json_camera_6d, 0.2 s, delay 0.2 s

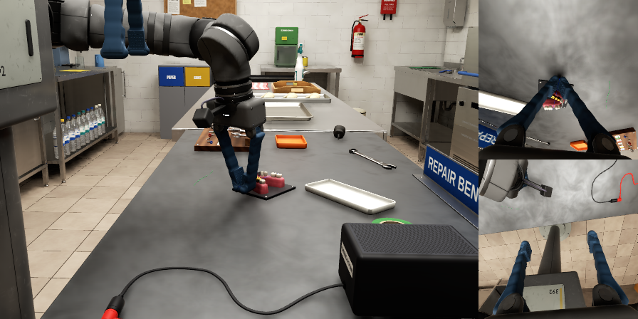R -162 -160 650, -1 97 25, 0 25 -97, 124. L 9 46 817, 11 92 38, -74 -18 64, 0. Camera 273, 1 -97 -25
{"right": {"position": [-0.162, -0.160, 0.650], "rotation": [1.000, 0.009, -0.003, -0.005, 0.254, -0.967], "gripper": 0.124}, "left": {"position": [0.009, 0.046, 0.817], "rotation": [-0.659, 0.348, -0.667, -0.745, -0.177, 0.643], "gripper": 0.000}}

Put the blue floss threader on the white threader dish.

{"right": {"position": [-0.162, -0.160, 0.650], "rotation": [1.000, 0.009, -0.002, -0.005, 0.254, -0.967], "gripper": 0.124}, "left": {"position": [-0.013, 0.052, 0.793], "rotation": [-0.660, 0.348, -0.666, -0.744, -0.175, 0.645], "gripper": 0.000}}
